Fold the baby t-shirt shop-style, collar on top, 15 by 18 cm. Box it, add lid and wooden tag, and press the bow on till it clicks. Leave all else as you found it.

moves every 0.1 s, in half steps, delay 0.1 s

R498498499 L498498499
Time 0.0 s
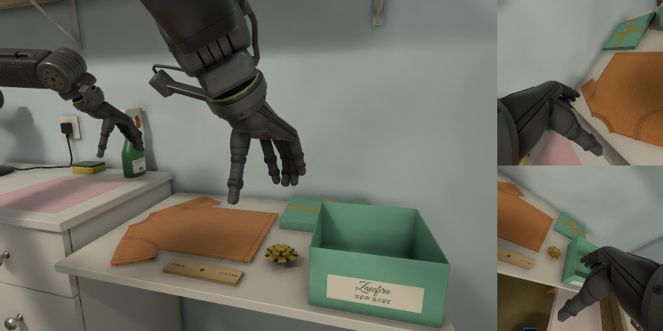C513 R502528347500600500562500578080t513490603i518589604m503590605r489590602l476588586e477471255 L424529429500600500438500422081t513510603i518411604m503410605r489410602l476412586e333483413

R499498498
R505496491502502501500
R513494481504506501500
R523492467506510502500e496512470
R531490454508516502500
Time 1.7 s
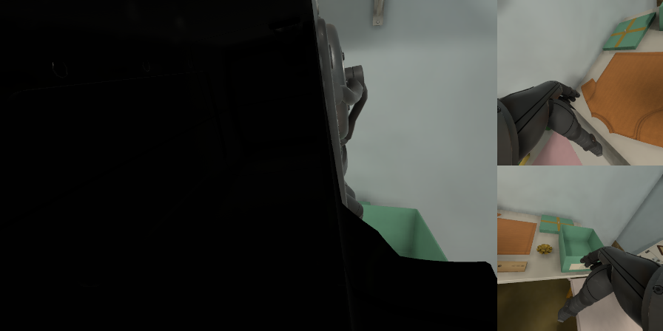C513 R511540332474592530577501564080t513490603i518589604m503590605r489590602l476588586e481508231 L425529429500600500438500422081t513510603i518411604m503410605r489410602l476412586e333483413

R417514606505464505500e556560585
R408500610501462498500e554534598
R403492604496460491500e549506604 Le502498499
R404484596494462484500e542482605 L496500499e502500499
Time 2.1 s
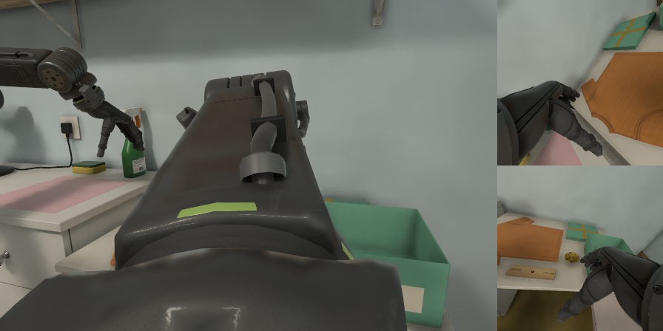C513 R497542350466590525562501578080t513490603i518589604m503590605r489590602l476588586e490519245 L425529429500600500438500422081t513510603i518411604m503410605r489410602l476412586e333483413

R411480584492464477500e533462602 Le502504501
R422478568489466472500e523448591
R432478554487470470500e514438587
R443478541486476469500e507434574
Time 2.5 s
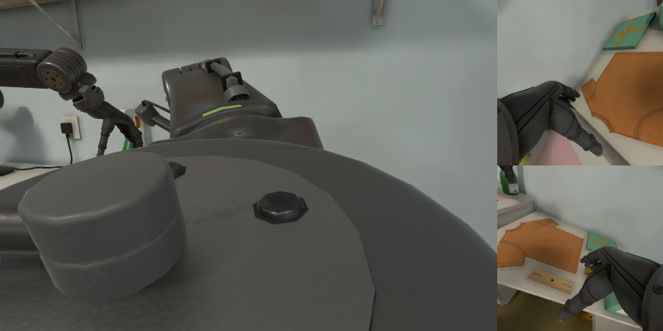C513 R482540364474596513544499590080t513490603i518589604m503590605r489590602l476588586e496515262 L424529429500600500438500422081t513510603i518411604m503410605r489410602l476412586e333483413

R456480532487482470500e500432562
R469482523487486470500e495434550
R477486515491488473500e492444539
R485488508492492477500e492456529
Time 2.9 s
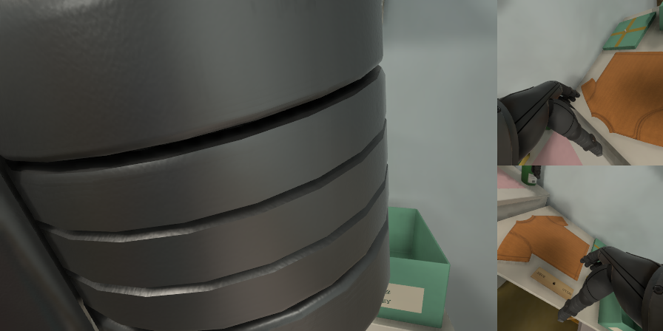C513 R476537369491599504534500594080t513490603i518589604m503590605r489590602l476588586e497503273 L424529429500600500438500422081t513510603i518411604m503410605r489410602l476412586e333483413

R491490504494494484500e492468521
Re494480513
hold
hold
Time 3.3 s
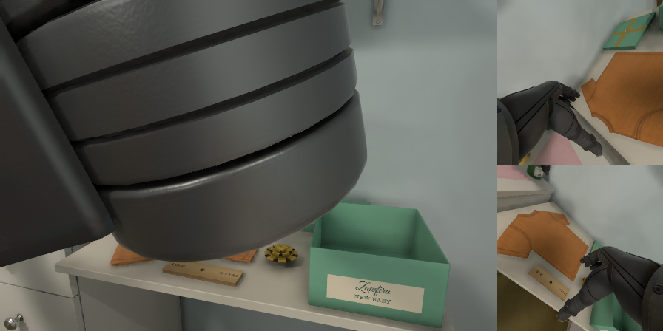C513 R475536370499600500530500595080t513490603i518589604m503590605r489590602l476588586e495497277 L424529429500600500438500422081t513510603i518411604m503410605r489410602l476412586e333483413

R498498499
hold
hold
hold
hold
R499498498
R497498497
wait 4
L497498495 B501500500
